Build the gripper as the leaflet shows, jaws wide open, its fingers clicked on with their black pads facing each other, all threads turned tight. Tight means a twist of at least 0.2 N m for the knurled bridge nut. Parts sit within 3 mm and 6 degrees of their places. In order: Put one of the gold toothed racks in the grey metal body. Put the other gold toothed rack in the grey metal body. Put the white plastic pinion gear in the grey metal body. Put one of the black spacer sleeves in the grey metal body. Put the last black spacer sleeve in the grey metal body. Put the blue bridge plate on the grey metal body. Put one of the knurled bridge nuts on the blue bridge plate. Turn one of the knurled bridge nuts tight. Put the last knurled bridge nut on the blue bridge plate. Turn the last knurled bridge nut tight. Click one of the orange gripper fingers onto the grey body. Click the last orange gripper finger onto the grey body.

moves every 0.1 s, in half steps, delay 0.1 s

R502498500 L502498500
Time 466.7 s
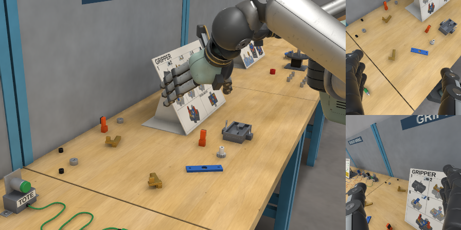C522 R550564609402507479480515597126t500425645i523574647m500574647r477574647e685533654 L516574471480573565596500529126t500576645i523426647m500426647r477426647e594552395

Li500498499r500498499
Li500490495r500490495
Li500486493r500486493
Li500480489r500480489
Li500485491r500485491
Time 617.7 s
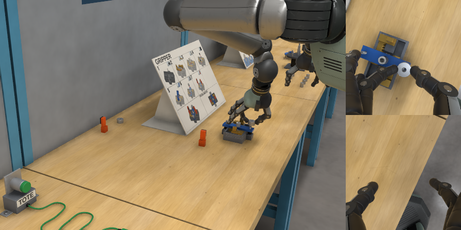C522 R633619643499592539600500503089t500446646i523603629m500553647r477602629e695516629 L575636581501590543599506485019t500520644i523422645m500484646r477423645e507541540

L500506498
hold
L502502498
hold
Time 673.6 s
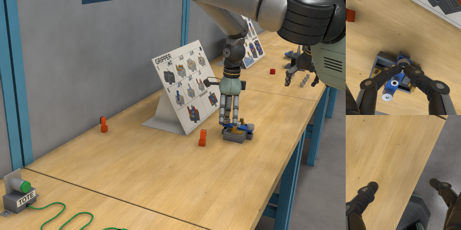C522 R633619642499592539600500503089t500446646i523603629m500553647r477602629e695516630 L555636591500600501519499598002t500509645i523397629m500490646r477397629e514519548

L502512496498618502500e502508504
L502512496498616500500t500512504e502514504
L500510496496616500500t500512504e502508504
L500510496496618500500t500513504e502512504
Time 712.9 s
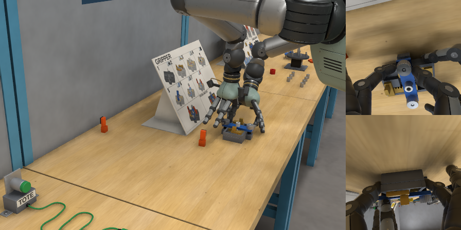C522 R569648600475573436591495459065t500457645i523577645m500540646r477577645e651558624 L555640591500600500566500575022t500521645i523400631m500482647r477397629e511530546

Lt500488494i500501501m500520490r500504503
Lt500479490i500504503m500532482r500507506
L500498498500502500500t500478490i500506505m500532482r500506505
L500498498500516500500t500477490i500507505m500532483r500506505
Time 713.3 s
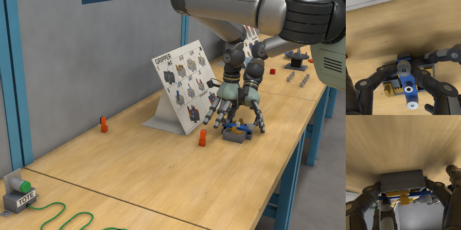C522 R569648600475573436591495459065t500457645i523577645m500540646r477577645e651558624 L555641591500600500566500575018t500520644i523403634m500484645r477402633e511530546

L500498500500532500500i500507505r500506505
L500498500500540500500i500506504r500507505e504486504
L500498500500540500500i500506504
L500498500500542500500
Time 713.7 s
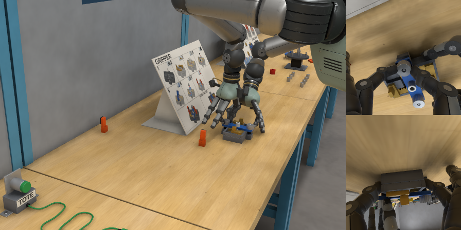C522 R569648600475573436591495459065t500457645i523577645m500540646r477577645e651557624 L555641591500600500579500561018t500520644i523410639m500484646r477408638e512529546

L500498500500538500500i500505503r500503502
L500498500500524500500
L500498500500510500500
hold
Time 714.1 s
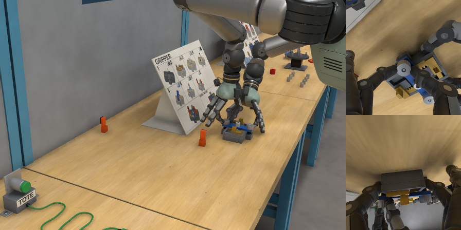C522 R569648600475573436591495458065t500457645i523577645m500540646r477577645e651557623 L555641591500600500592500540018t500520644i523415642m500484646r477412641e512527547

hold
Lt500483493i500501500m500525488
Lt500494498m500509497
Lt500501500i500499500m500500501
Lm500499500
L500498500t500501500
Lm500500499
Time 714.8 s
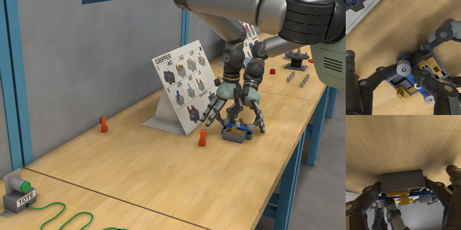C522 R569648600475573436591495458065t500457645i523577645m500540646r477577645e651557623 L555640591500600500592500539023t500522644i523414642m500482647r477413641e512527547

Lt500502499i500501500m500498499
Lt500503499m500497499
Lt500504500i500499499
Lt500502500i500495497m500497500r500496498
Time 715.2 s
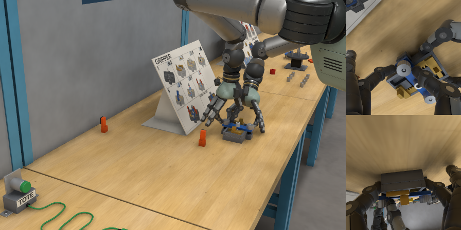C522 R569648600475573436591495458065t500457645i523577645m500540646r477577645e651557624 L555640591500600500592500539028t500525644i523416643m500479645r477413641e512527547

Lt500501501i500489493m500497501r500492494
Li500487491r500490492
Li500488491r500491493
Li500492493r500493494
L500498500r500495496
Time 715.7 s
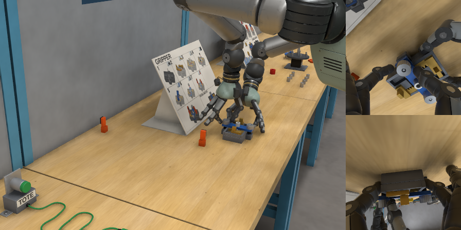C522 R569648600475573436591495458065t500457645i523577645m500540646r477577645e651557623 L555640591500600500592500539032t500526645i523402633m500476646r477406636e512527547

L500490500i500496497r500496497
L502482498i500497498
L502474498i500496496
L504470498500492500500i500498498r500496496
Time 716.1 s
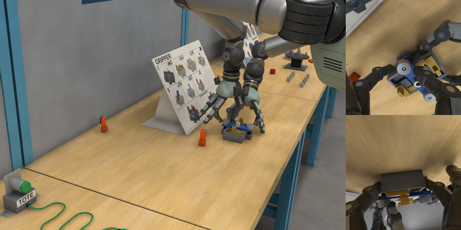C522 R569648600475573436591495458065t500457645i523577645m500540646r477577645e651557623 L555639591500600500592500539032t500526645i523399631m500476646r477403634e512526547

L514480495500456500500r500496496
L527494488500418500500i500496497
L533500484502400500500r500498498e505520508
L533500484502400500500i500498498
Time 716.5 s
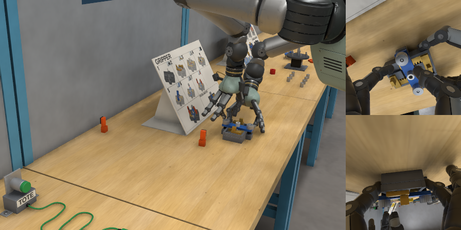C522 R569648600475573436591495458065t500457645i523577645m500540646r477577645e651557623 L558635590500600500575500566032t500526645i523399631m500476646r477402633e511526546

L533500484502396500500
L533500484502396500500r500498498
L533500484502394500500
Re494506496 L531500484502398500500r500497497e509518511
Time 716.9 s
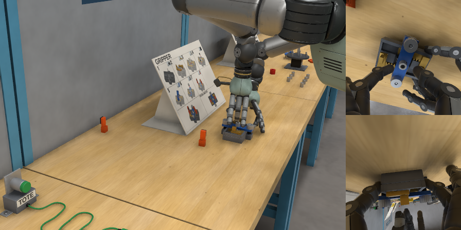C522 R569648600475573436591495458065t500457645i523577645m500540646r477577645e651558624 L565635587500600500509500600032t500526645i523397629m500476646r477404635e512531547

Re494506496 L531498484502398500500r500495496e515496517
L533498484502396500500e515494517
L533500486502398500500r500496496e513504515
Re494506498 L531502486502402498500r500496496e517496517
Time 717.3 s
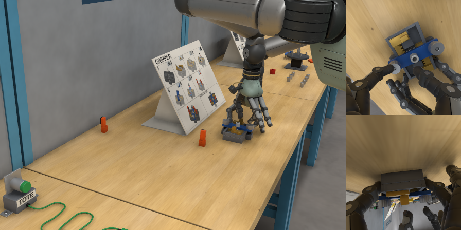C522 R569648600475573436591495458065t500457645i523577645m500540646r477577645e651558623 L572635583499600500430499571032t500526645i523397629m500476646r477401633e515532551

L519514489500438500500r500496496e515498515
L506526496m500499500
L500530498
L498520500
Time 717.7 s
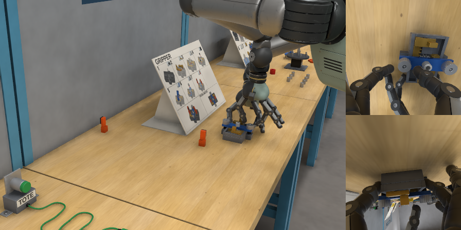C522 R569648600474573436591495458065t500457645i523577645m500540646r477577645e651558624 L576638581499600500409500541032t500526645i523397629m500476646r477398629e518533553

L500510498
hold
hold
hold
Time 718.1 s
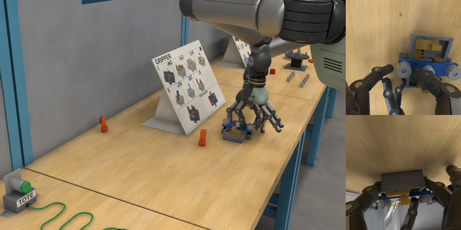C522 R569648600475573436591495458065t500457645i523577645m500540646r477577645e651558624 L575641582499600500409500541032t500526645i523397629m500475646r477398629e518535553

L500500500t500499500m500501500
L500500502t500495500m500505500
Lt500492500m500508500
Lt500489500m500510500
L502500500t500497499i500501501m500504499r500500501
Lt500491496i500504504m500514494r500503503
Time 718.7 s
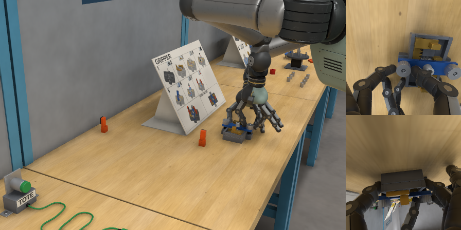C522 R569648600475573436591495458065t500457645i523577645m500540646r477577645e651558624 L575640582499600500409499541021t500520645i523397629m500481647r477397629e518535553

Lt500483492i500506505m500527486r500506505
L502500498500502500500t500477489i500506505m500533482r500506505
L502498498500520500500t500478490i500506505m500531483r500506505
L502498498500540500500t500477490i500506505m500532483r500506505
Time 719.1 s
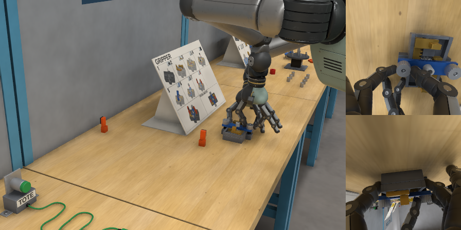C522 R569648600475573436591495458065t500457645i523577645m500540646r477577645e651558624 L575641582499600500410499543018t500520644i523403634m500483645r477403633e518535553

L500498498500550500500i500507505r500507505
L500498498498552500500r500507505
L496498496498550500500r500507504e504488502
L496498494498546500500i500504503r500506504
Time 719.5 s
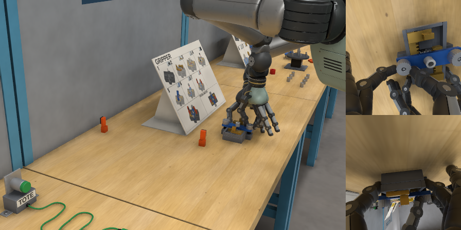C522 R569648600474573436591495458065t500457645i523577645m500540646r477577645e651558624 L576641582500600500431500572016t500518644i523410639m500484645r477410639e519533554

L494498494500530500500i500505503r500505503
R504508498 L494498496500512502500i500504502r500505503
Li500501500r500502501
L496498496i500501500r500502501
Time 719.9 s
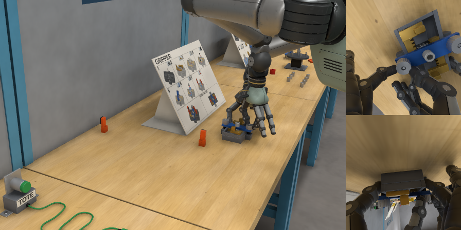C522 R569648600474573436591495458065t500457645i523577645m500540646r477577645e652558624 L576641582500600501444500583016t500518644i523415642m500484645r477416643e519532554

Rt500519497m500468493 Lt500484493i500502501m500525488
R504502498t500507499m500489499 Lt500495498i500501501m500509497r500499500
R504498498t500499500m500500501 Lt500501500m500500501r500499500
R504498498m500501500 Li500499500m500499500
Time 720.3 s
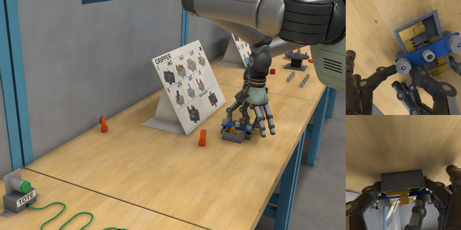C522 R569648600474573436590495458068t500456645i523577645m500541647r477577645e652558624 L576641582500600500444500583018t500519644i523415642m500483646r477416643e519532554

Lt500501500
Rt500500501m500500499 Lm500500499
R502496498t500499501m500501500 L498498498500500500500t500503500m500498499
R506484506m500501500 Lt500504500m500497499
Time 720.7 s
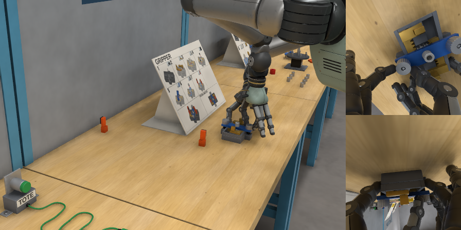C522 R569648600475573436591495458071t500454645i523577645m500543647r477577645e652558624 L575641582500600500444500583022t500520644i523415642m500480646r477416643e519532554

R507470512 Lt500504500
R509460517 L502490498t500502500
R511456519t500490499i500525484m500506500r500525484e507466508 L502478498t500501500i500495496m500499501r500496497
R511454519t500492499 L502466498t500501500i500490493m500498501r500489492
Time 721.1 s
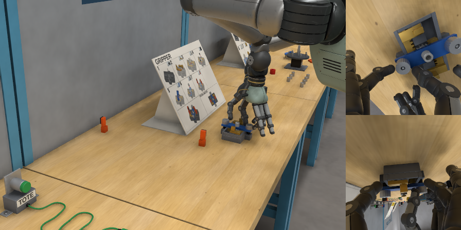C522 R570641603475573437591495458072t500453646i523578645m500543647r477578645e654554625 L575639582500600500444500583028t500524644i523415642m500478645r477416643e518531554

R509456517t500493499 L502458498t500502500i500488492
R505470508t500496500r500508494 L502458498t500502501i500489492r500490493
Rt500499500 L502464498i500492493r500490492
Rt500504500 L500480498i500496496
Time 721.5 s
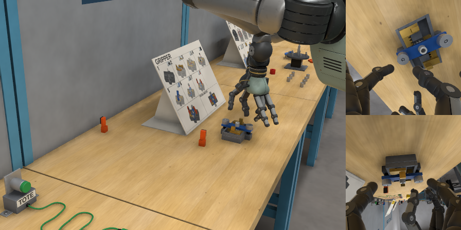C522 R572634606475573436591495458086t500445645i523602630m500549647r477603629e656548627 L575631582500600500444499583031t500525645i523402634m500476646r477405635e518526553

Rt500506500i500500501m500494500 Li500496496r500494495
Rt500510500i500496503m500486499r500496503
Rt500501500i500500501m500499500r500499500 Li500496496
Rt500499500i500501499m500506500r500501499
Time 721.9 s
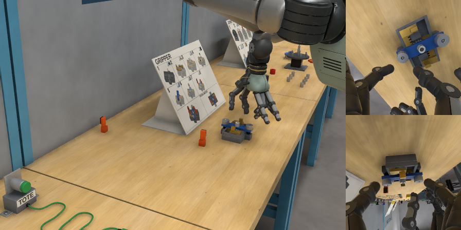C522 R571634606475573436591495458071t500451645i523599633m500540646r477600631e656548627 L575629582500600500444500583032t500526645i523403634m500476646r477397629e517524552

Rt500498500
hold
L504498496
Li500496497
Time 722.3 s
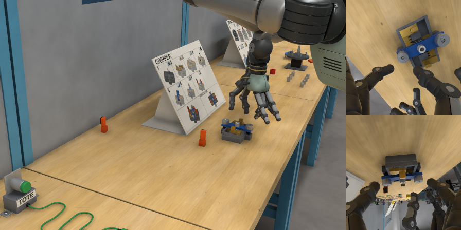C522 R572634606475573436591495458082t500449645i523601631m500549647r477603629e656548627 L575629582500600500444500583032t500526645i523403634m500476646r477397629e518524552

hold
hold
R523492511512498501500 L474498492t500498499i500496496
R547484525526494500500 L445494484t500495499i500498498m500506499r500501501
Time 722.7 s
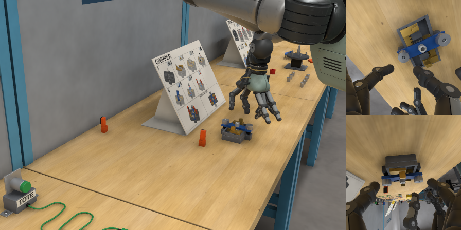C522 R572634606475573437591496459082t500449645i523601631m500549647r477603629e656548627 L575629582500600500445500583032t500526645i523401632m500476646r477397629e518524552

R572474539540490499500 L411490476500502500500t500499500i500497497m500500501r500501500e446484434
R589468546550486497500 L390490471t500497499i500497497m500504499
R601464552556482496500 L378490468500502502500t500501501i500497498m500498501r500499499
R599468552555480493500 L378490468500502502500t500501500r500498498
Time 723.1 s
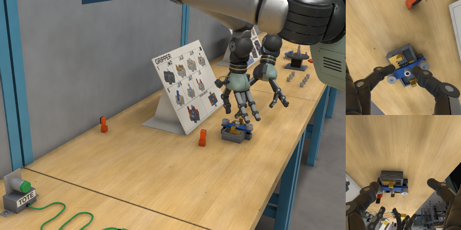C522 R591628618481592466595508469082t500449645i523601631m500549647r477603629e674534632 L551628576499600500446499584026t500523644i523401632m500479646r477401632e503521533

R599468554555482491500 L376488470500502502500i500496496
R601470554555482489500 L378490470500502502500i500498498r500496496e464492408
R603468557555480487500 L376490470500502502500r500496496e475492418
R601470554553480485500 L378488472500504502500r500497498
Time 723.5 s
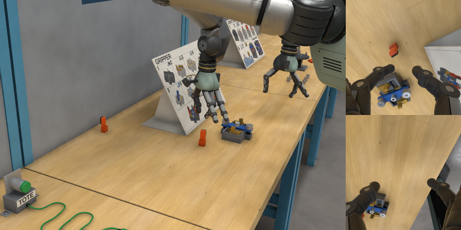C522 R610623629489599499598511484082t500449645i523601631m500549647r477603629e685524632 L527626571499600501447499585029t500524645i523398630m500477647r477401632e496520517

R595472552551482485500 L379490476500508504500
R589478550547484483500e529472492 L377494484499514508500r500497497
R566494536535488486500e512482495 L378498498499524514500
R539508520521494491500 L377504512501534518500e498514498
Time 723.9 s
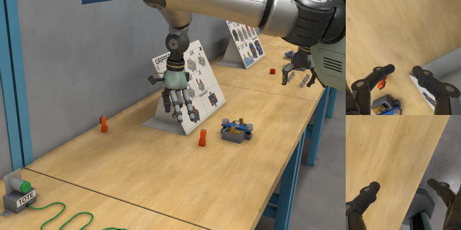C522 R631617641498593535600502501082t500449645i523601631m500549647r477603629e695516629 L497625568494600501457496590029t500524645i523398629m500477647r477398630e492520501

R517510509 L380510526498546524500e499522516
R506504502502500498500 L383514539496556528500e500528528
R502500498 L389514549494560532500e503530540
L391516549490562533500e507528549
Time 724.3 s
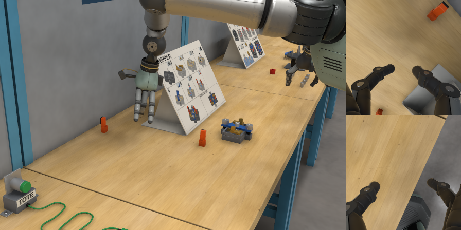C522 R633619643499592539600500502082t500449645i523601631m500549647r477603629e695516629 L473627574479598505489493599029t500524645i523398629m500477647r477397629e492524503

L394510553488560535500e511524555
L399506552486556533500e513522555
L427502538491538523500
L463498520497518512500
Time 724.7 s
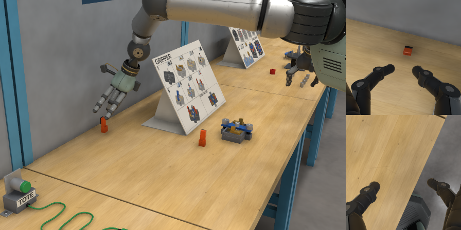C522 R633619643499592539600500502082t500449645i523601631m500549647r477603629e695516629 L450630585460591508531505595029t500524645i523398629m500477647r477397629e494529513

L488498507500506506500
hold
hold
hold
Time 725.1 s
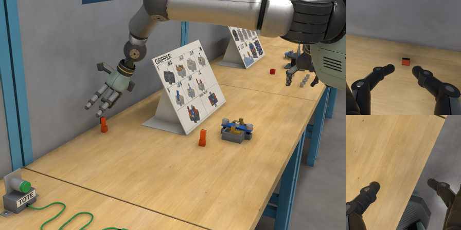C522 R633619642499592539600500502082t500449645i523601631m500549647r477603629e695516629 L447630586458590509535507594029t500524645i523398629m500477647r477397629e494530516

hold
hold
L504498500
hold
L504496500
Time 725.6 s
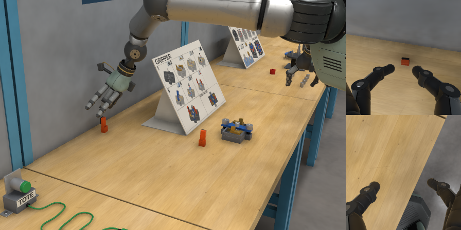C522 R633619643499592539600500502082t500449645i523601631m500549647r477603629e695516629 L447630587458590510535506594029t500524645i523398629m500477647r477397629e494530516

hold
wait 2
L498508500
L494518502
L492528503500498500500
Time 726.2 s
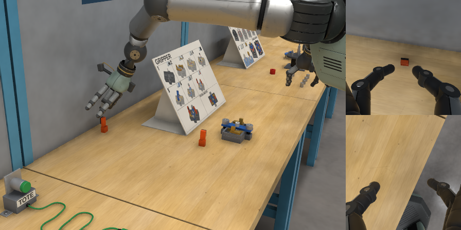C522 R633619643499592539600500502082t500449645i523601631m500549647r477603629e695516629 L446631587458590509535506594029t500524645i523398629m500477647r477397629e494530516

Re498500500 L490534503e507538518
L492536501
L496532500
L500522500
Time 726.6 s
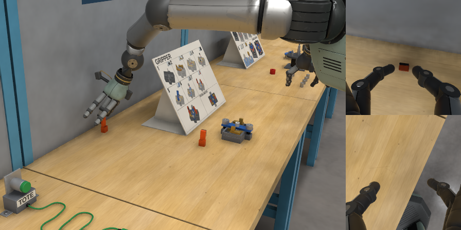C522 R633619643499592539600500502082t500449645i523601631m500549647r477603629e695516629 L444640588458590509534506594029t500524645i523398629m500477647r477397629e496538520

L502516498
L502506498
L502500498
hold
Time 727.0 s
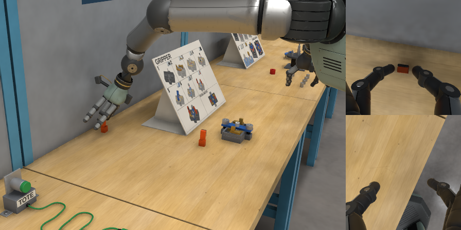C522 R633619643499592539600500502082t500449645i523601631m500549647r477603629e695516629 L444643588458590509534506594029t500524645i523398629m500477647r477397629e496539520

hold
hold
hold
L502496498
hold
L502496496
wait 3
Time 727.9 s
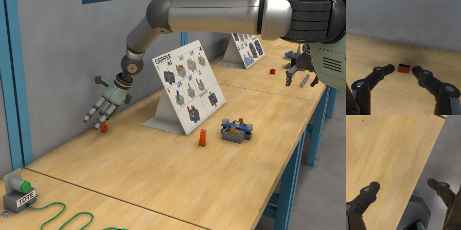C522 R633619643499592539600500502082t500449645i523601631m500549647r477603629e695516629 L444642588458590509534506594029t500524645i523398629m500477647r477397629e496539520

L500498498500502500500t500497500m500504500
L500498498500504500500t500494500m500507500
L500498498t500491500m500510500
Lt500489501m500506500
L502498498t500496500m500506499
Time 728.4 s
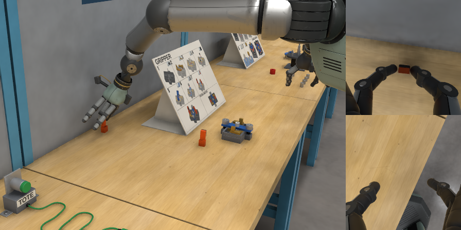C522 R633619643499592539600500502082t500449645i523601631m500549647r477603629e695516629 L443642588458590510535506593019t500520645i523398629m500483647r477397629e496539520

Lt500497499m500508497
Lt500490494i500504504m500522490r500505504
Lt500480490i500506505m500533482r500506505
Lt500477488i500506505m500534480r500506505
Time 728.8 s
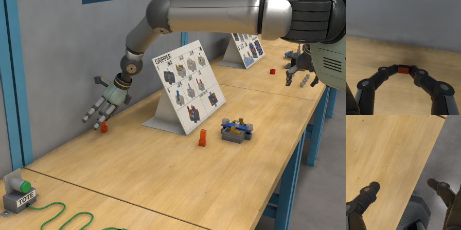C522 R633619643499592539600500502082t500449645i523601631m500549647r477603629e695516629 L443643588458590510535506593012t500517645i523399631m500487646r477400631e496539520

L502496498i500506505m500534480r500506505
L502492498t500477489i500506505r500506505
L504484498i500507505r500507505
L514466493500496498500r500507504
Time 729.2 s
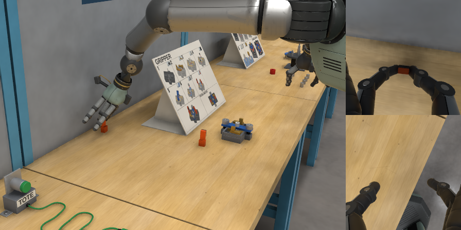C522 R633619643499592539600500502082t500449645i523601631m500549647r477603629e695516629 L443642588458590510535506593011t500516644i523405636m500487646r477406636e496539519

L531454482500488496500r500507504
L569468462503474492500i500504502r500507504
L600486444503458490500i500505503r500507504
L614486443503444488500i500505503r500507504
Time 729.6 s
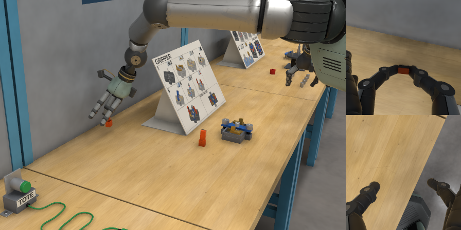C522 R633619643499592539600500502082t500449645i523601631m500549647r477603629e695516629 L451635584460591507526504596011t500516644i523412640m500487646r477414641e494534514

Re498500500 L613478451501434488500i500505503e503492510
Re498498500 L613468459499428490500e510474533
Re500508502 L606464465498428494500e515458547
L604462469496426498500e522448558
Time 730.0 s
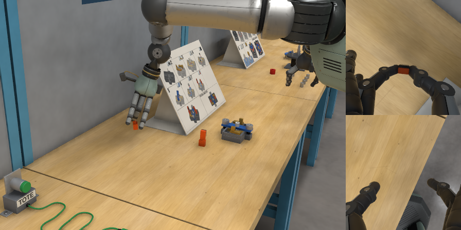C522 R633619643499592539600500502082t500449645i523601631m500549647r477603629e695516629 L477630571469595489474503597011t500516644i523418644m500487646r477421645e494529515

L608464473494428500500e530438564
L617468487492434501500e543436581
L624474504492444503500e556438592
L625484524494458504500e568450598
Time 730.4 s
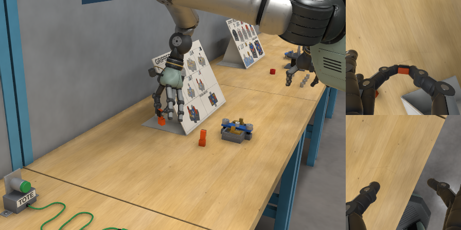C522 R633619643499592539600500501082t500449645i523601631m500549647r477603629e695516629 L501623567479594472431506572011t500516644i523418644m500487646r477421645e502516530

L628492540494468504500e580464603
L625500552496478502500e578488597
L623504556498484502500e579504589
L619504556498486502500e585506584
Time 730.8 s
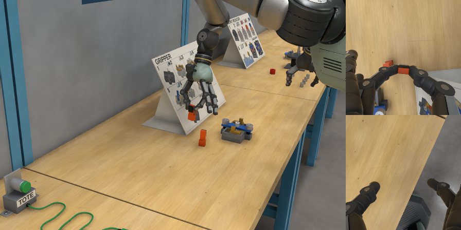C522 R633619643499592539600500501082t500449645i523601631m500549647r477603629e695516629 L525622574483592465418506557011t500516644i523418644m500487646r477421645e514511545

L619504558498488500500e589510578
L613504555500488500500e590512568
L607506551500488502500e596510560
L597506546500490502500e591518552
